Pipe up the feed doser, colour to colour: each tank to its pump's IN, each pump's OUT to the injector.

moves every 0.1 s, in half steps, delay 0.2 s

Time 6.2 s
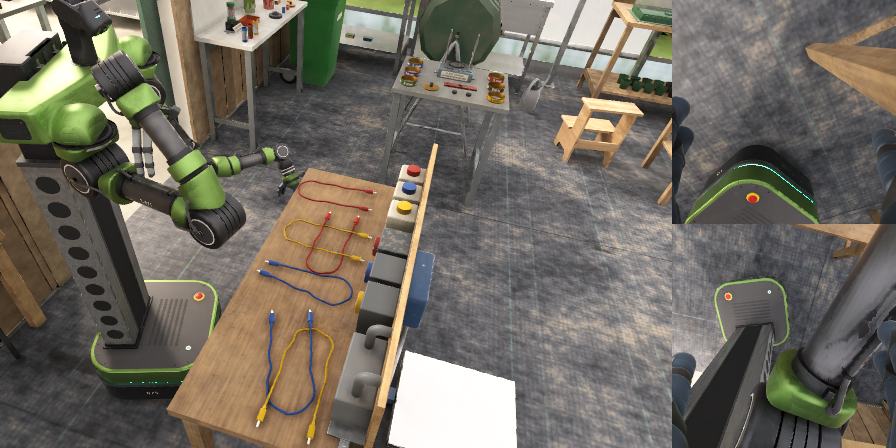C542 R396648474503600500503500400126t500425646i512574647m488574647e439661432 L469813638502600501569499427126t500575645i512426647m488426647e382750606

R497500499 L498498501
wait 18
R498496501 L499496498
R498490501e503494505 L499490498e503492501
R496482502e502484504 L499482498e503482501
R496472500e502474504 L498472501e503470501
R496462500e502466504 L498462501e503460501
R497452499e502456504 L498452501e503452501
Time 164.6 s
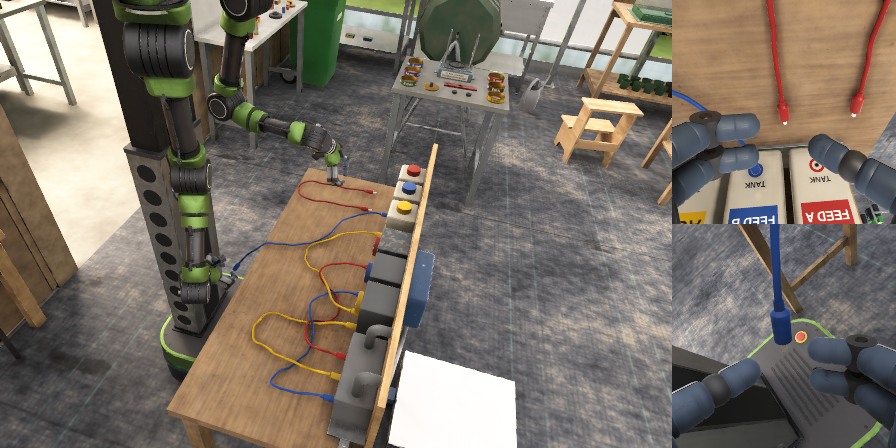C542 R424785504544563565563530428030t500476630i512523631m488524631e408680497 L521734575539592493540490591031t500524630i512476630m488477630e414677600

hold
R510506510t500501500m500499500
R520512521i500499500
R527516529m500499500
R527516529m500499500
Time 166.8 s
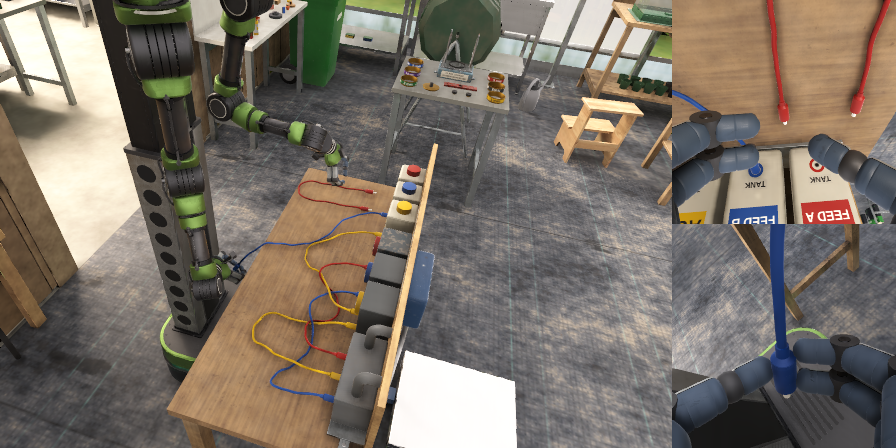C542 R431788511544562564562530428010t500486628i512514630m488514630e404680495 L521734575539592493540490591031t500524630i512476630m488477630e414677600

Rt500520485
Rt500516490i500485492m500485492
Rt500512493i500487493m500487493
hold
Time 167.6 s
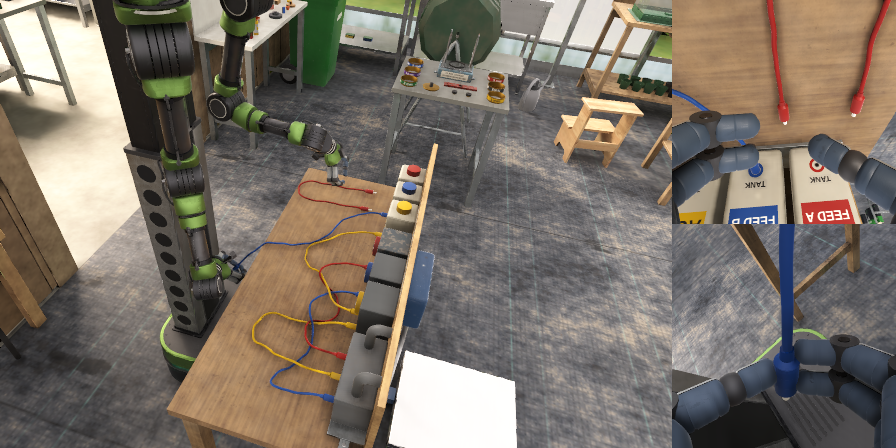C542 R431788513545560566563530429009t500488627i512514630m488513630e404680494 L521734575539592493540490591031t500524630i512476630m488477630e414677600

R501474588525506482500
R490468575523504483500t500514492i500486492m500486492
R484464563519502485500t500516490i500484491m500484491
R481462549513500486500t500514491i500485492m500486492
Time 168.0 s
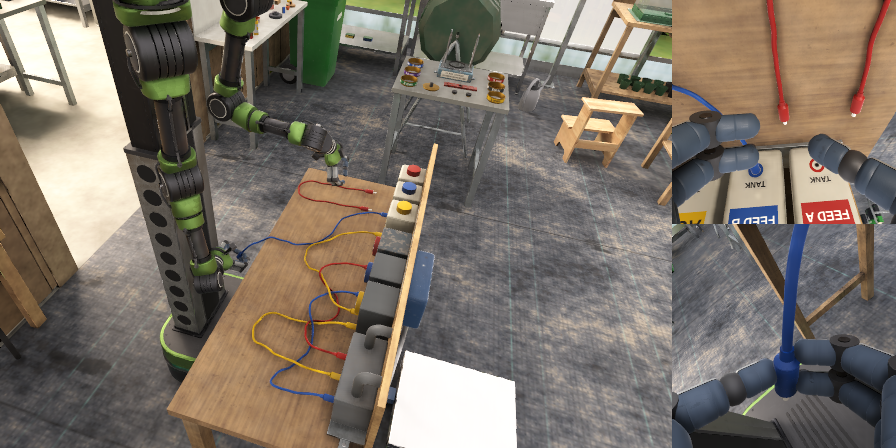C542 R432784527552547572565533431009t500488627i512514630m488513630e402680491 L521734575539592493540490591031t500524630i512476630m488477630e414677600

R486458533509496486500t500512493i500487493m500487493e429490504
R490452519506492486500e421486497
R495448512505488484500t500513493i500487492e423486487
R498444508502486483500t500515490i500485490m500485491
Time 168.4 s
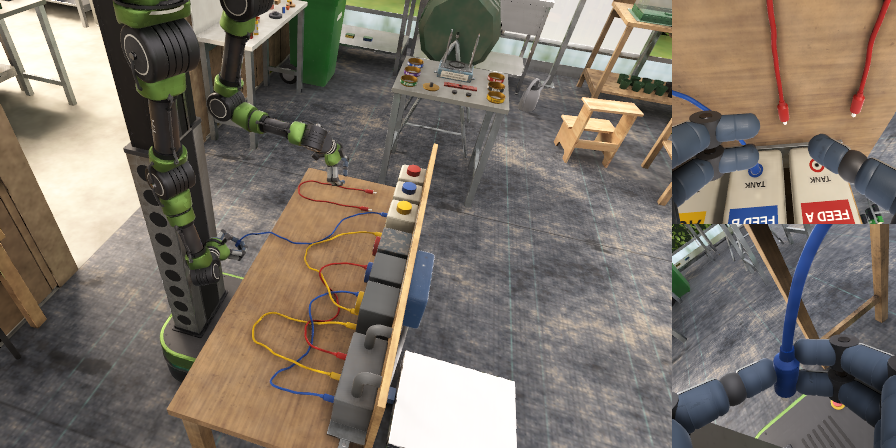C542 R430777534554538575569532435009t500488627i512514630m488513630e392679493 L521734575539592493540490591031t500524630i512476630m488477630e415677600

R500428504498476476500t500516490i500484490
R504406503493464470500i500485491
R511392494480454463500t500513493i500487493m500487493
R516390487471448459500t500514492i500485492m500486492
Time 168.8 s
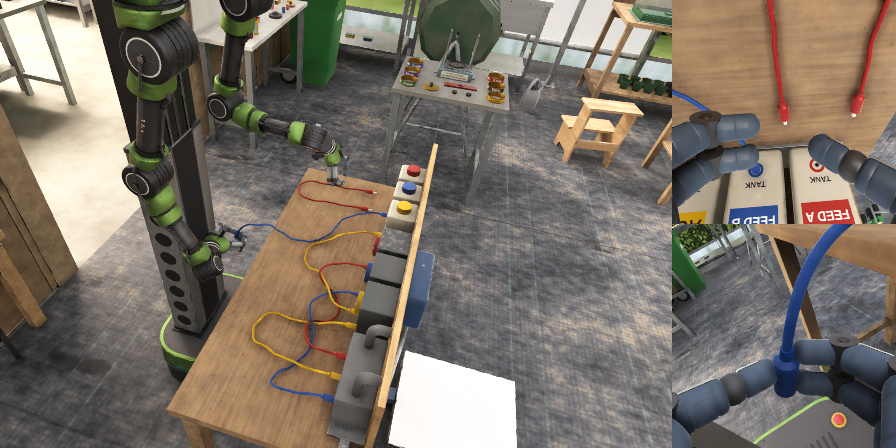C542 R430763535546532583582520447008t500488627i512514630m488513630e378675491 L521733575539592493540490591031t500524630i512476630m488477630e415677600

R527404474459448456500t500516490i500484490m500484491
R538422464451450456500t500518487i500482488m500483489
R552444452446454454500
R565460443442458454500t500518488
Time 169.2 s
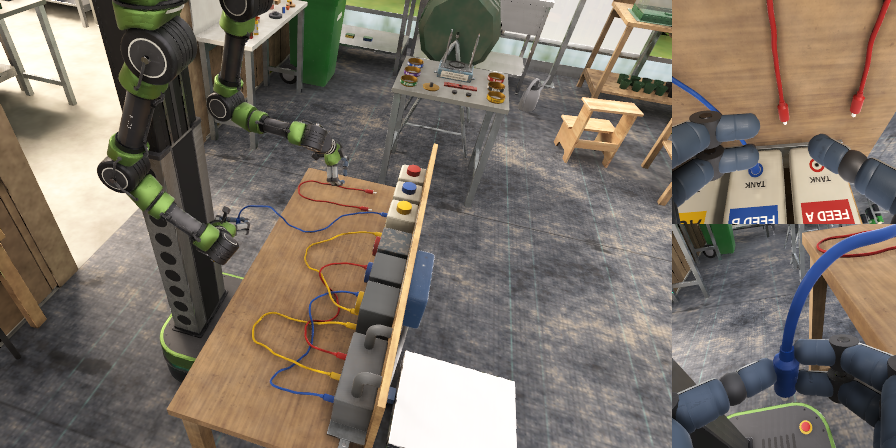C542 R433749532531541586595492470008t500488627i512513630m488513630e366671488 L520733575539592493540490591031t500524630i512476630m488477630e414677600

R578476434440462455500
R588486426438466456500
R596494421441470457500
R601498421442472459500
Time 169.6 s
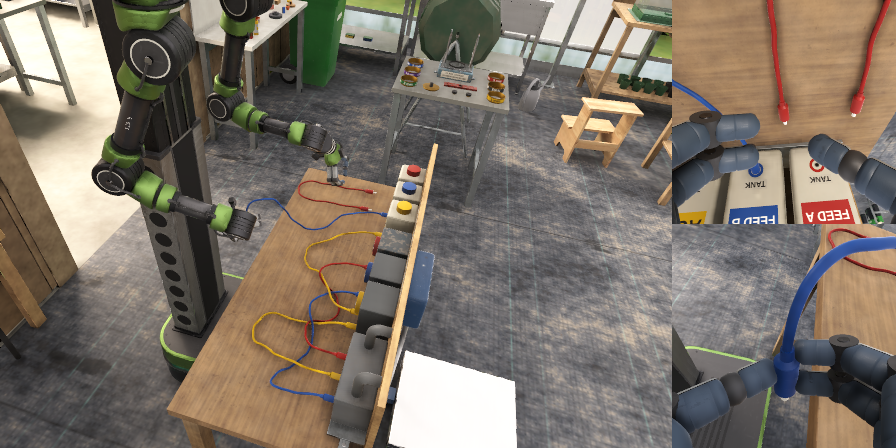C542 R444745521525562574592462501008t500488627i512513630m488513630e367671484 L521733575539592493540490591031t500524630i512476630m488477630e414677600

R604500424445474461500
R604502427447476465500
R606504430449474468500
R608506431450474470500
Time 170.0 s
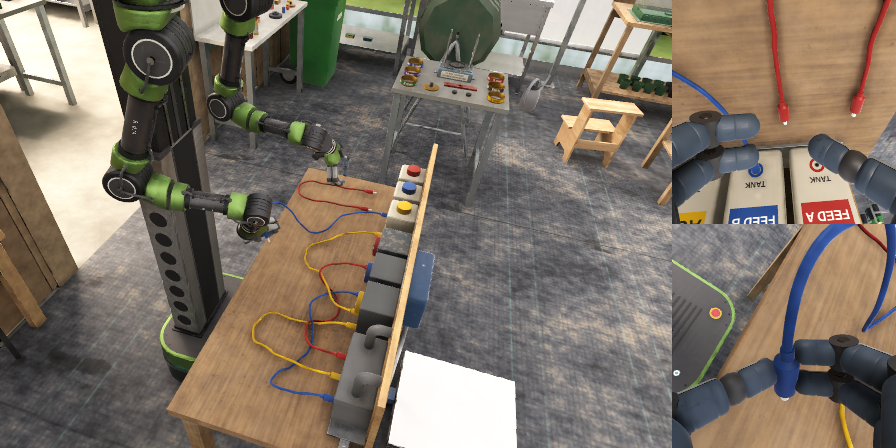C542 R464745506531578554578446533008t500488627i512513630m488513630e374674482 L521733575539592493540490591031t500524630i512476630m488477630e414677600

R610506434450472474500
R611504436451472476500
R613502440452470478500
R612502442451468481500
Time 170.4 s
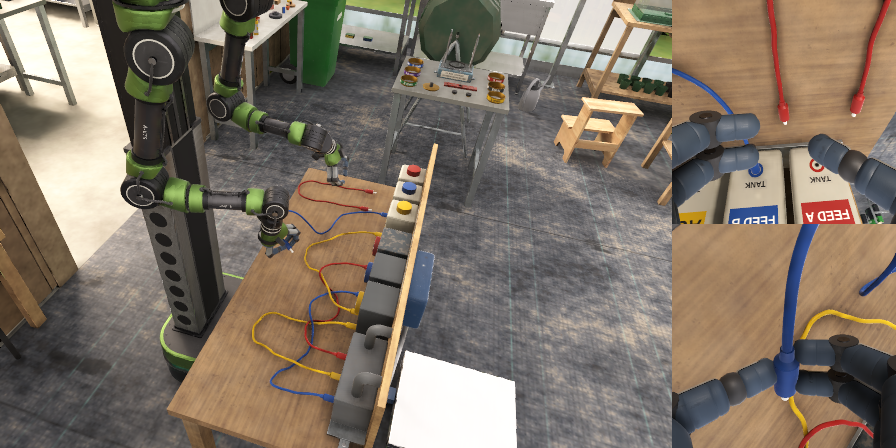C542 R480746496536585538564448557008t500488627i512513630m488513630e386678481 L521734575539592493540490591031t500524630i512476630m488477630e414677600

R613502444451466485500
R614504446450466488500
R617504447449464493500
R617506447449462498500t500517490
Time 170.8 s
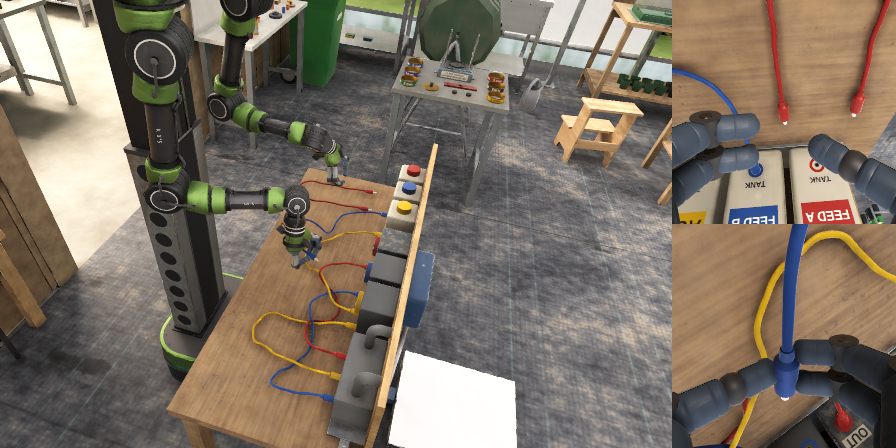C542 R500747486538590521546461580008t500488627i512513629m488513630e401681481 L521734575539592493540490591031t500524630i512476630m488477630e414677600

R613512444449460507500
R607520441453462514500
R590526443463470515500
R569528452475482513500
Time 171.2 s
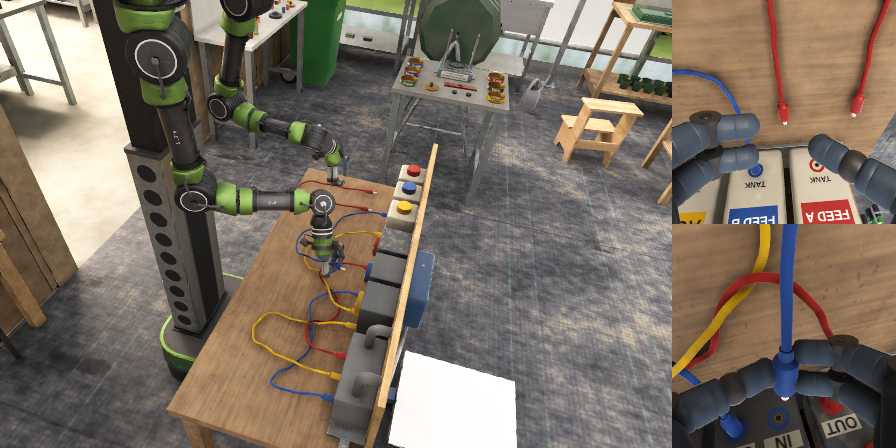C542 R519749476534594503526488596008t500488628i512513629m488513630e420681483 L521734575539592493540490591031t500524630i512476630m488477630e414677600

R541522467487492509500
hold
R503504494
Rt500514493i500486491m500486492
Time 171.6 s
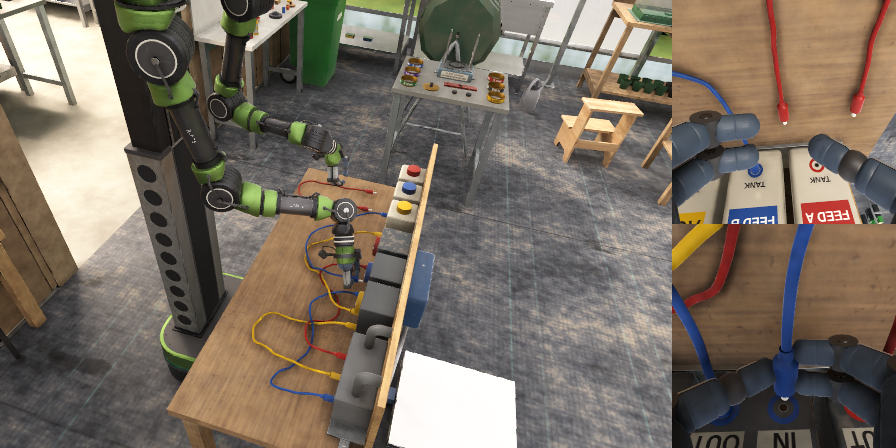C542 R528753469527596495518500598008t500488628i512513629m488513630e432678483 L521734575539592493540490591031t500524630i512476630m488477630e414677600

Rt500512494i500487492m500488493
hold
hold
hold
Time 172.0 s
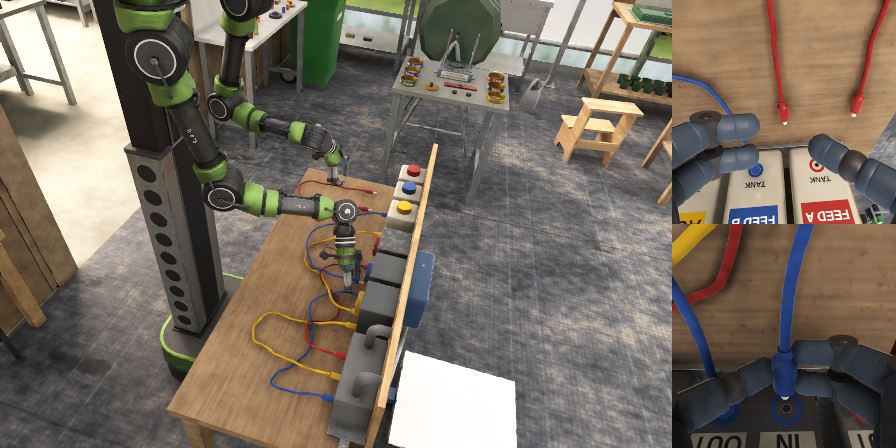C542 R529753469528596495518500598009t500487629i512513629m488512630e433678483 L521734575539592493540490591031t500524630i512476630m488477630e414677600

R500500500
R504500500
R509500500499502498500
R511498499
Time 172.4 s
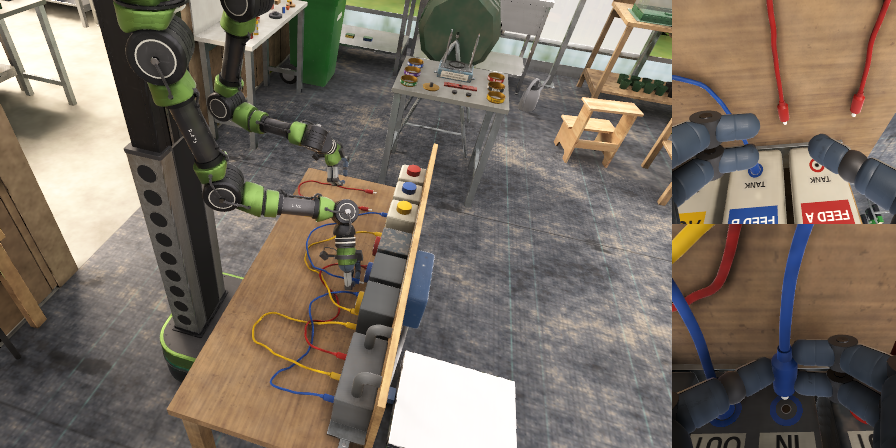C542 R529753469528596495518500598009t500487629i512513629m488512630e433678483 L521734575539592493540490591031t500524630i512476630m488477630e414677600

R511498499499502498500
R511498499
R510498497
R512498496
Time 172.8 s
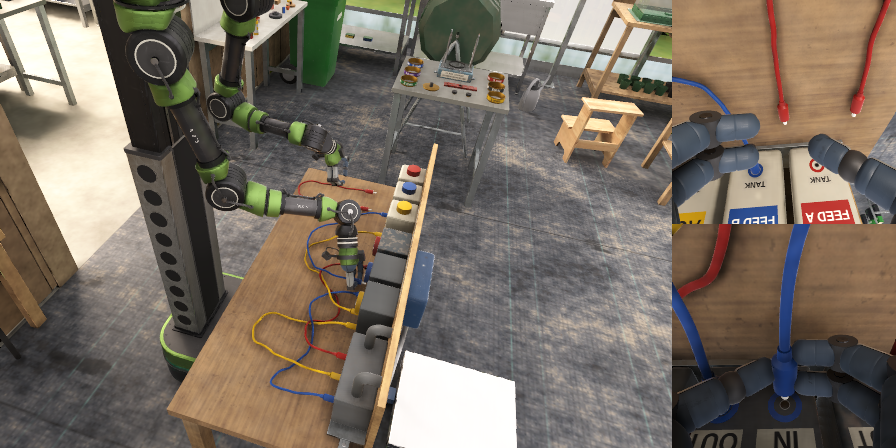C542 R531753469528596494519500598009t500487629i512513629m488512630e435678484 L521734575539592493540490591031t500524630i512476630m488477630e414677600

R512498496
R512498496
R510498497
R512498496
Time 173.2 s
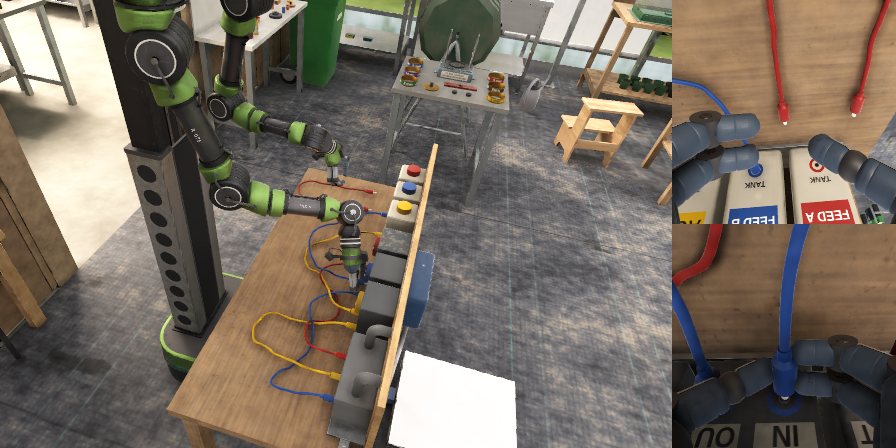C542 R533753468528596494519500598009t500487629i512513629m488512630e438677484 L521734575539592493540490591031t500524630i512476630m488477630e414677600

R512498496t500514491m500488493
R513498495t500516489i500486491m500486492
R515496494t500518487i500485490m500485491
R514496492t500521483i500484492m500484491
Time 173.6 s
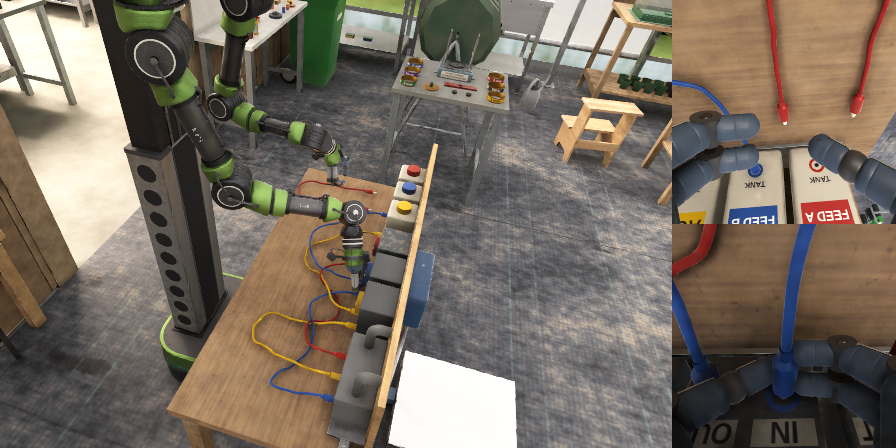C542 R535753468528596494519501598008t500487629i512512629m488512629e440676484 L521734575539592493540490591031t500524630i512476630m488477630e414677600

R517494493
R519494492
R523492492501502497500
R527492490
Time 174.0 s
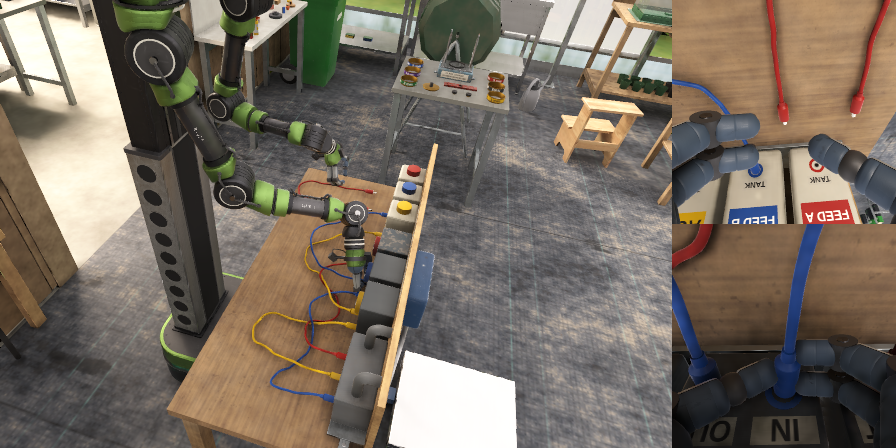C542 R535753468528596494519501598007t500488627i512513629m488513629e441676484 L520733575539592493540490591031t500524630i512476630m488477630e414677600

R531492490
R533492489
R535490488
R533490489
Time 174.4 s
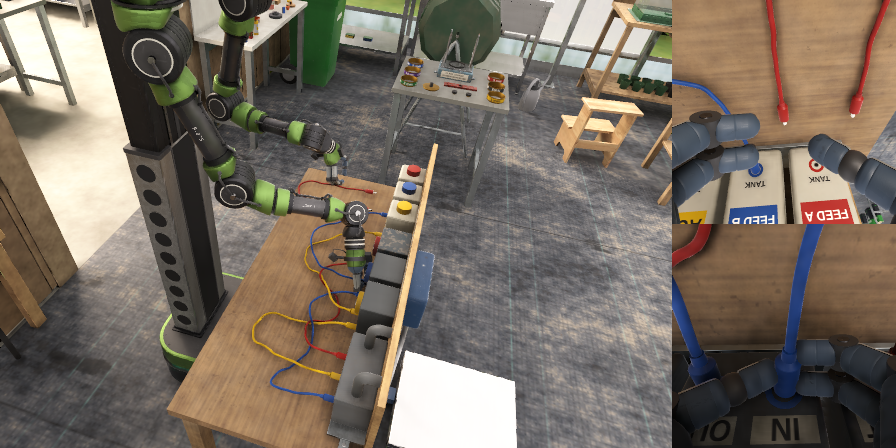C542 R536753467528596494519501598007t500489626i512513629m488513629e442675483 L520733575539592493540490591031t500524630i512476630m488477630e414677600

Rt500519486i500483491
hold
hold
R510494497
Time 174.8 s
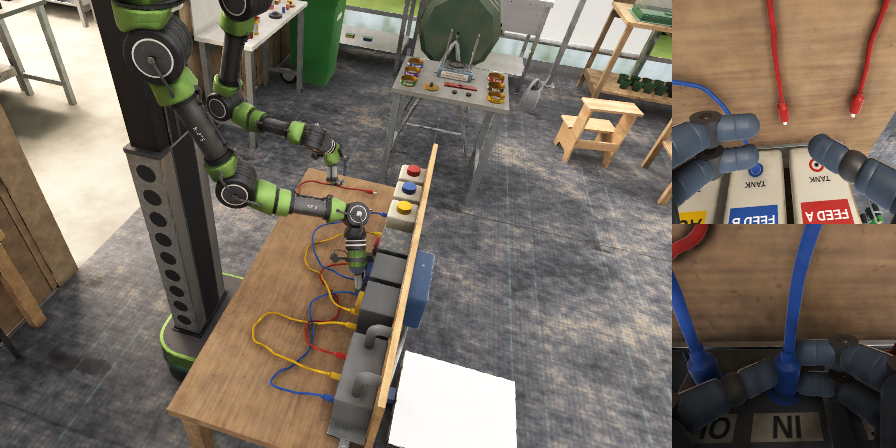C542 R536753467528596494519501598007t500489627i512513629m488513629e442675483 L520733575539592493540490591031t500524630i512476630m488477630e414677600

R496496502t500515490i500487493m500487493
R495498503t500505497i500495498m500495498
Rt500499500i500501500m500501500
R496496502t500498499i500502500m500502500
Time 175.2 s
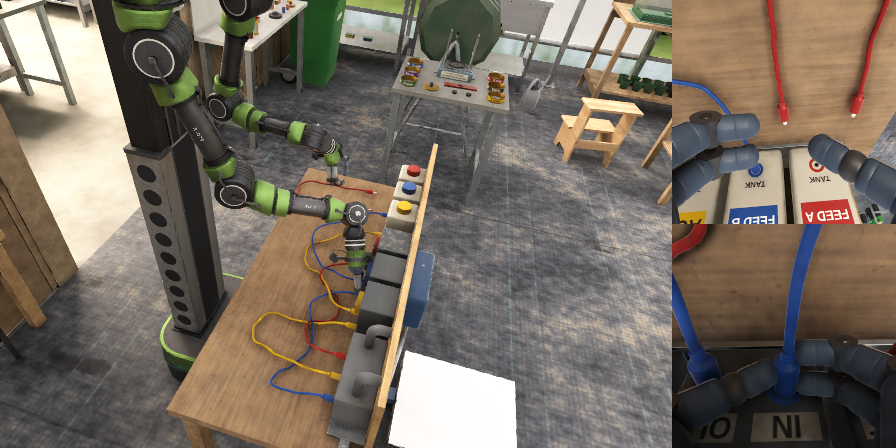C542 R536753467529596494519500598008t500488627i512513629m488513630e441676483 L521734575539592493540490591031t500524630i512476630m488477630e415677600

Rt500498499i500503500m500503500
R498494501t500497499i500504500m500503500
R496492500500500500500
R481478503m500502500
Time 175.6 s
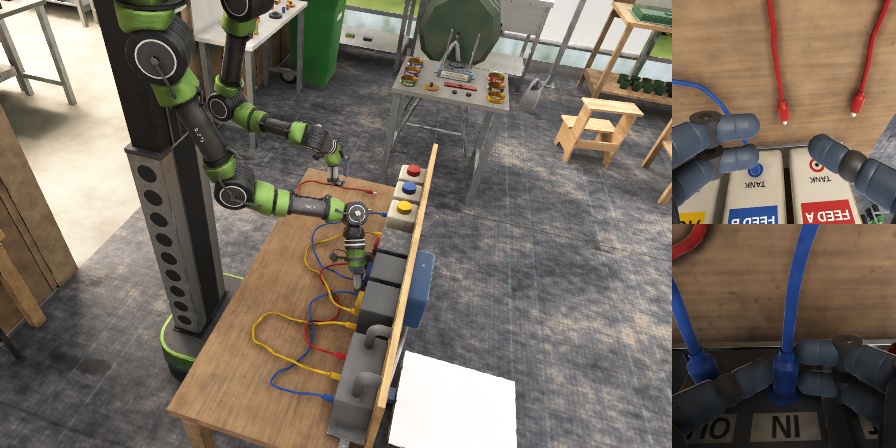C542 R536753467529596494520500598015t500484627i512516630m488516630e440676483 L521734575539592493540490591031t500524630i512476630m488477630e414677600

R460460506t500498501
R430438510500500496500t500497502i500501500m500502500
R403426509497500490500t500494503i500505501m500505501
R380428500497500486500
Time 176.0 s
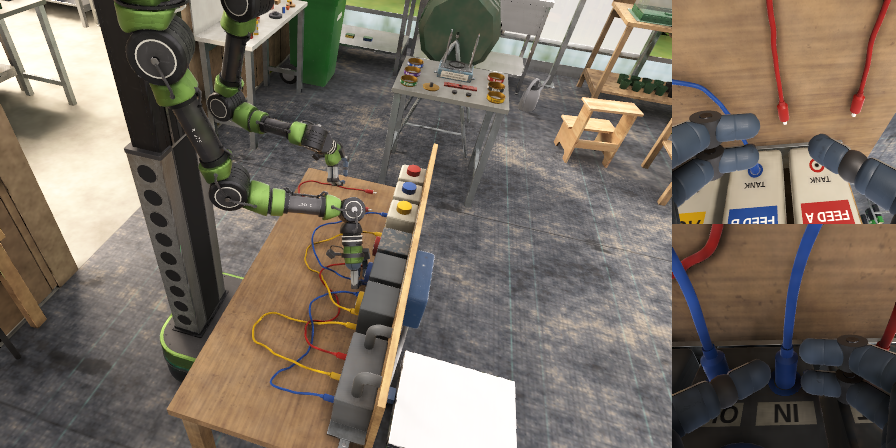C542 R531747468529595494520500598019t500482627i512518630m488518630e433678483 L521734575539592493540490591031t500524630i512476630m488477630e414677600

R365440488498500483500t500496501
R359456473498500488500
R355470462496500493500 L502500499500498500500
R357482456493502499500 L520510494497494504500
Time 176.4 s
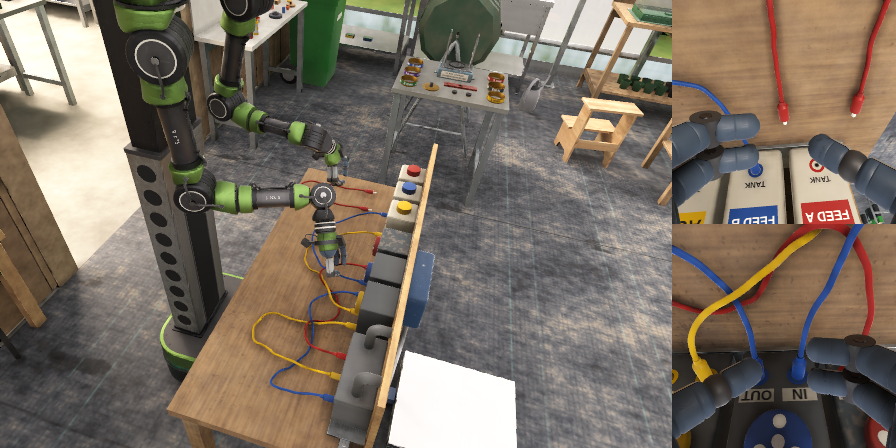C542 R510737467537593493520500598029t500477629i512523631m488522631e407681481 L521734575539592493540490591031t500524630i512476630m488477630e414677600

R356488455491502505500 L542524489496488509500
R356492452489502508500 L568540482494478519500
R358494451486504512500 L584550478494470526500
R363496451486504512500 L581546477494472523500
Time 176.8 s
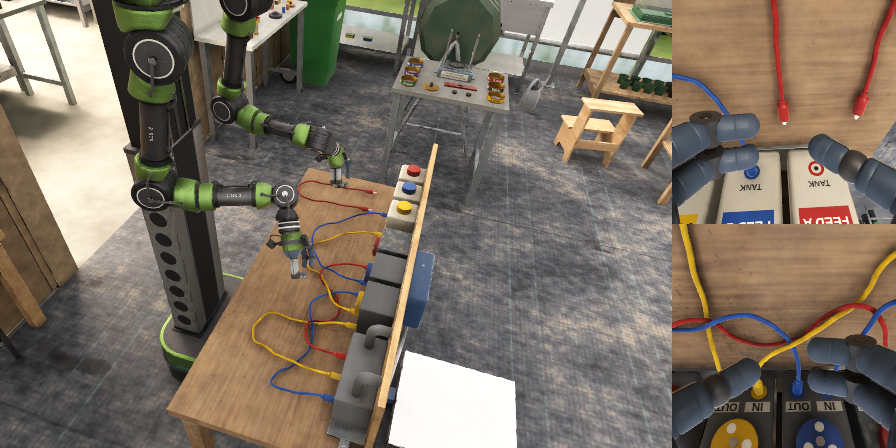C542 R486734459536593489520504598029t500476629i512523631m488523631e384678481 L526737573535593493535494593031t500524630i512476630m488477630e422679596

R369496454488504511500 L566538483495480516500
R389496462490502507500 L538522491
R412496472 L516510496
R444496484
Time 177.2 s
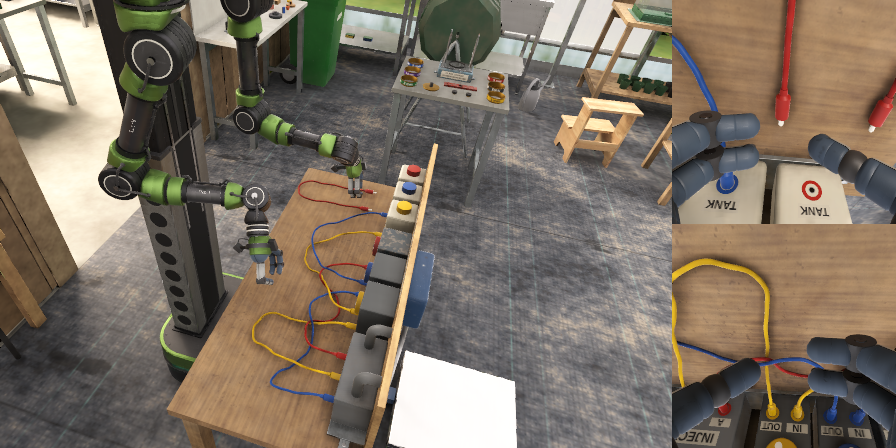C542 R464734451530594481522512597029t500476629i512523631m488523631e366671485 L538744570525597494523500597031t500524630i512476630m488477630e440681588

L498500501
R492500498498500501500
hold
hold
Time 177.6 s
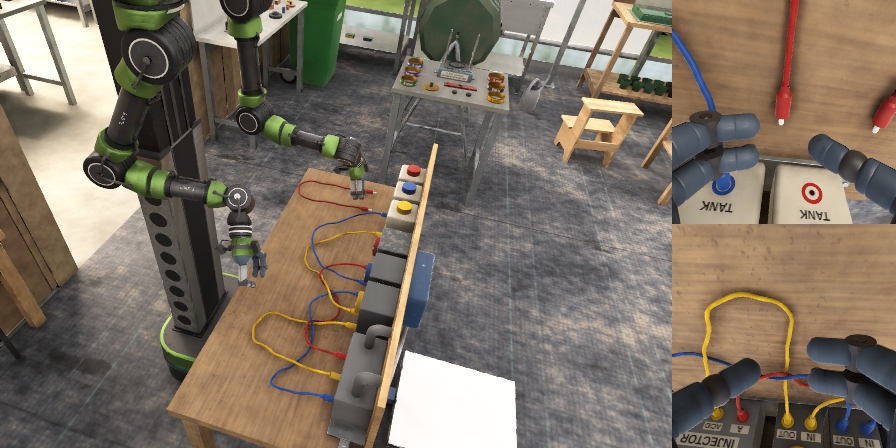C542 R457733449530593480522514597029t500476629i512523631m488523631e361667488 L538745570525597494523500597031t500524630i512476630m488477630e441681587

hold
R498498501 L510516497
L520534494
L525554491
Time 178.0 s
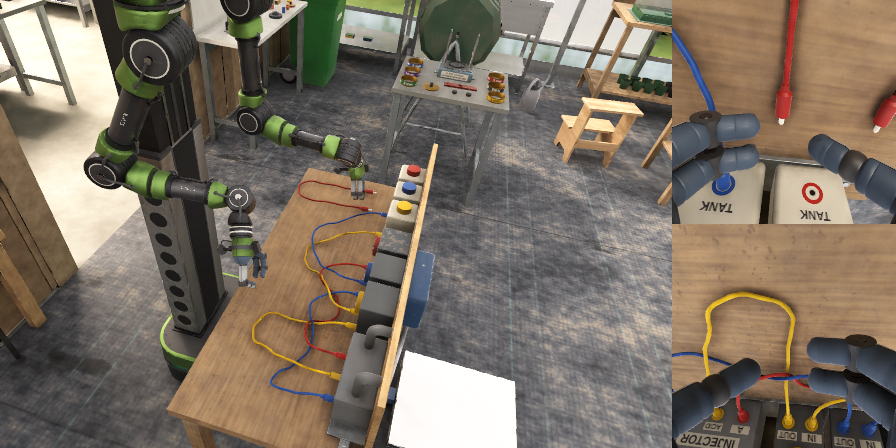C542 R457733449529593480522514597029t500476629i512523631m488523631e361668487 L539746570525597494523500597031t500524630i512476630m488477630e441681587

L523568492
L515570494
L506566499
L500550500
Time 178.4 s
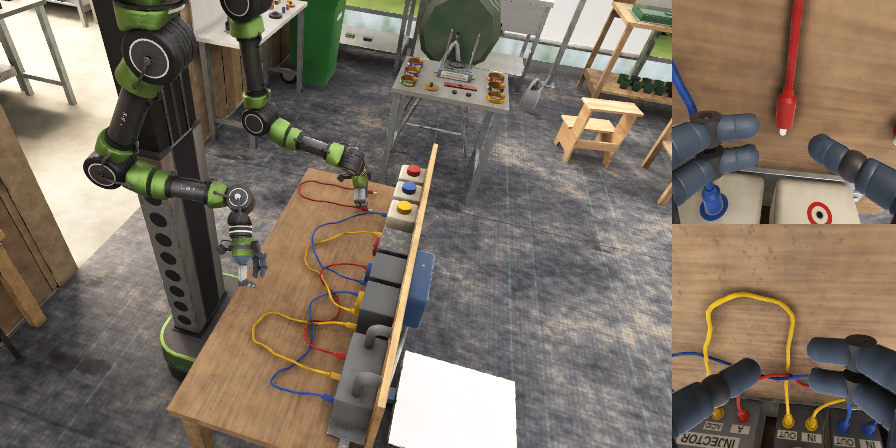C542 R458733449529594480522514597029t500476629i512523631m488523631e361668487 L543757568525597494523500597031t500524630i512476630m488477630e447681585

L498536501t500496500i500504500m500504500
L498520501t500495500i500505500m500505500
Lt500495500
Lt500495500i500504501m500505500
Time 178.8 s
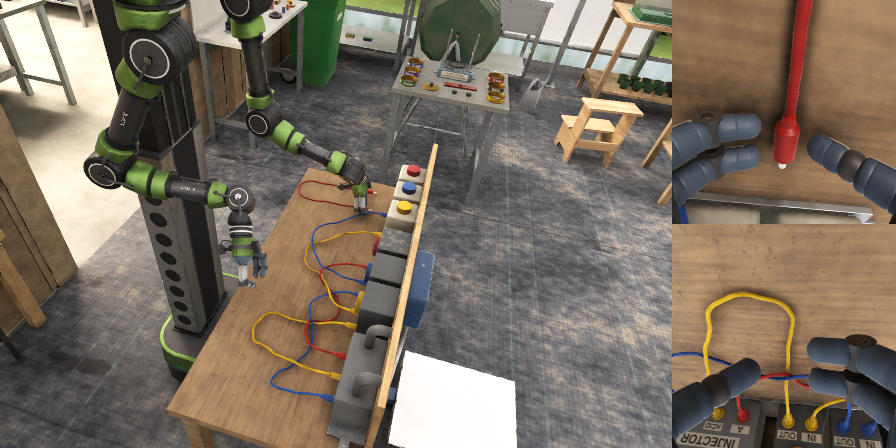C542 R458733449529593480522514597029t500476629i512523631m488523631e361668487 L543763568525597494523500597025t500521630i512479630m488479630e449681584

Lt500495500i500504501m500505500
Lt500495500i500504501m500505500
Lt500495500i500504501m500505500
Lt500498500i500504501m500505500
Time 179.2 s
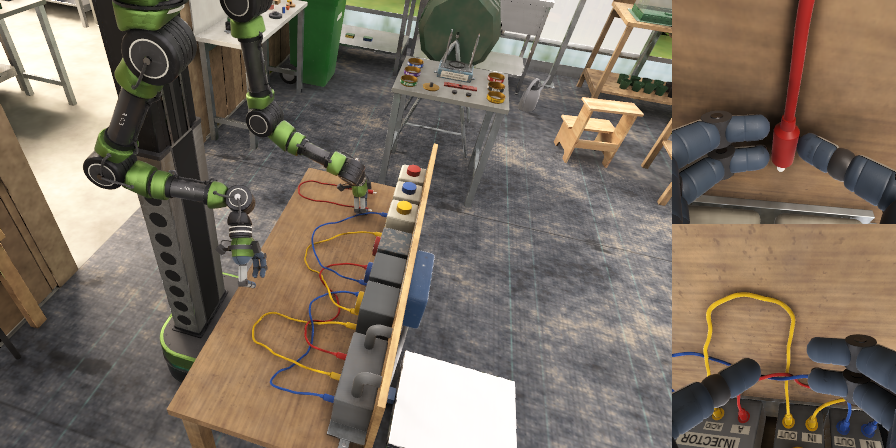C542 R457733449529593480522514597029t500476629i512523631m488523631e361668487 L543763568525597494523500597014t500516629i512484629m488485630e449680584

Li500499501m500501500
Lt500491494i500505497m500506496
Lt500483487i500511494m500512492
Lt500479482i500516491m500517489
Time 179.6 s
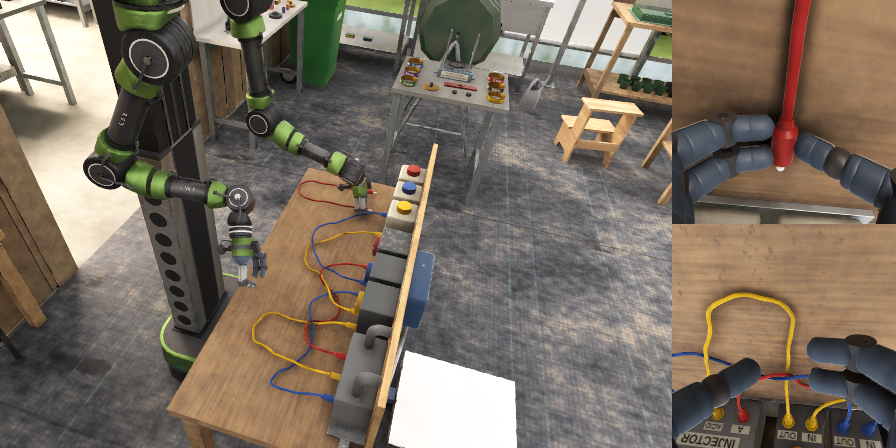C542 R457733449529593480522514597029t500476629i512523631m488523631e361668487 L543763568525597494523500597011t500514629i512485629m488487631e449681584

Lt500481485
L498502501t500482488
Lt500483489i500517491m500517489
L498504501t500484490
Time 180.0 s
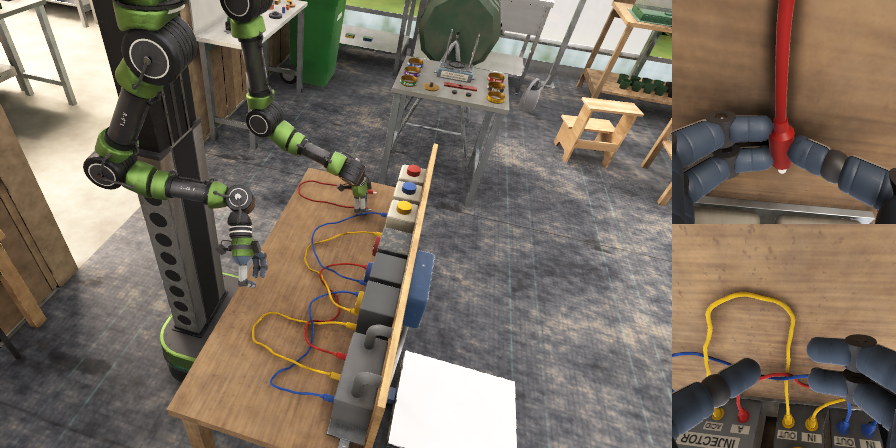C542 R457733449529593480522514597029t500476629i512523631m488523631e361668487 L543763568525597494523500597008t500511625i512485629m488487630e449680584

hold
hold
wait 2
L498476496
L498448488
